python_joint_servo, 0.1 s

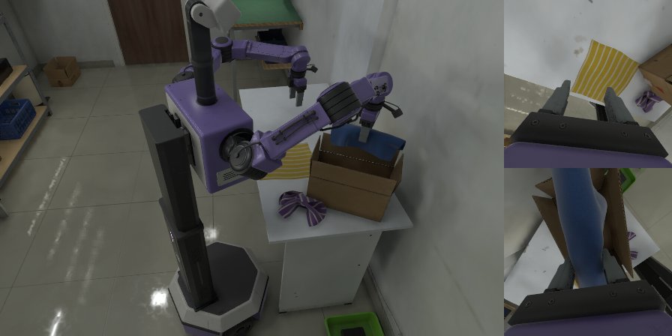R joints 138 24 32 83 116 80 63, 578 -217 350, 5 1 -100, -85 -52 -5, 50. L joints 100 42 81 87 64 106 -1, 564 205 281, 0 0 -100, -20 -98 0, 64. Torso joints 800. Base. Camera -275 -878 1102, 36 64 -68, 87 -49 -1
right.servo_j([2.402, 0.418, 0.554, 1.452, 2.030, 1.398, 1.106])
right.gripper.move(0.050)
left.servo_j([1.740, 0.727, 1.409, 1.511, 1.109, 1.856, -0.013])
left.gripper.move(0.064)
torso.move(0.800)
base.move(0.000, 0.000, 0.000)

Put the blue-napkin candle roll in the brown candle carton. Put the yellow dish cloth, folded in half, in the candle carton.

right.servo_j([2.398, 0.413, 0.570, 1.461, 2.019, 1.457, 0.961])
right.gripper.move(0.040)
left.servo_j([1.740, 0.729, 1.409, 1.513, 1.108, 1.855, -0.013])
